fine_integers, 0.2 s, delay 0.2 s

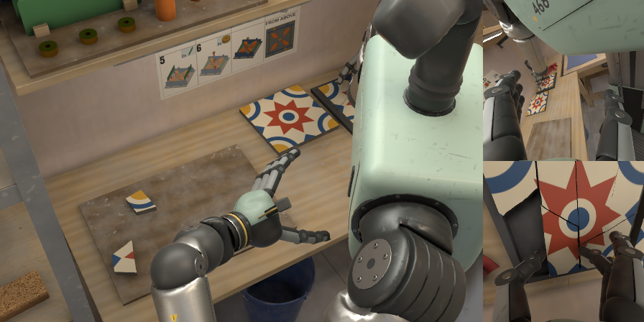R 61 -763 37, 15 13 -98, 77 61 20, 52, tips 0 -38 145, 23 78 145, 0 32 147, -23 78 145. L 203 -28 371, -63 -74 -25, -53 64 -56, 126, tips 0 76 145, 23 -74 147, 0 -74 147, -23 -74 147. Camera 207 641 1190, 10 -66 -74, -99 -16 0
6091,-76267,3705,13236,27505,2789,5164,0,-3753,14470,2303,7794,14533,0,3181,14700,-2303,7764,14488,20310,-2763,37077,2468,-19379,10181,12610,0,7575,14486,2303,-7409,14653,0,-7409,14653,-2303,-7409,14653

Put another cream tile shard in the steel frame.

6173,-76250,3872,13234,27511,2785,5989,0,-3955,14468,2303,9630,13477,0,3781,14700,-2303,9482,13580,20331,-2718,37069,2450,-19367,10196,12610,0,7576,14485,2303,-7410,14652,0,-7410,14652,-2303,-7410,14652
